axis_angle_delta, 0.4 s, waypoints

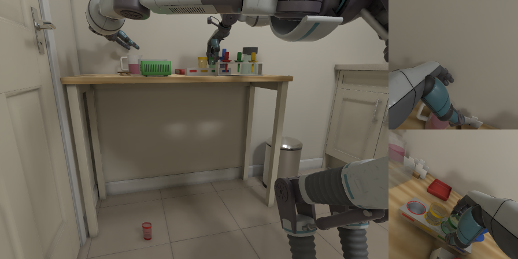R 755 262 916, 4 1 -100, 99 13 4, 52, tips 22 22 153, 30 95 155, 6 93 155. L 919 709 1003, 45 -74 -50, -89 -44 -15, 97, tips 21 1 153, 30 -116 155, 5 -116 155. Camera -477 578 887, 95 -16 -28, -17 -99 0

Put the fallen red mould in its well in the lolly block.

right position: -1.0 -0.5 7.5; rotation: -0.63 0.78 0.00 0.3; gripper: 5.2; thumb: 0.0 0.0 0.0; index: 0.0 0.0 0.0; middle: 0.0 0.0 0.0
left gripper: 9.7; thumb: 0.0 0.1 0.0; index: 0.0 0.0 0.0; middle: 0.0 0.0 0.0
